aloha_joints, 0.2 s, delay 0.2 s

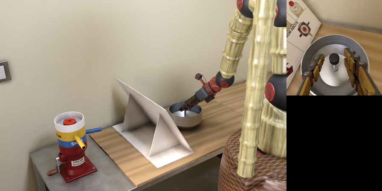R joints 17 13 69 74 112 31 32, 674 -61 900, 64 30 -71, 42 -91 -1, 50. Torso joints 323. Camera -569 737 1656, 82 -37 -43, -43 -90 -3
[0.303, 0.232, 1.207, 1.287, 1.961, 0.545, 0.557, 0.38, 0.323]

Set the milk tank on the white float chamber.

[0.303, 0.234, 1.205, 1.287, 1.958, 0.543, 0.561, 0.04, 0.323]
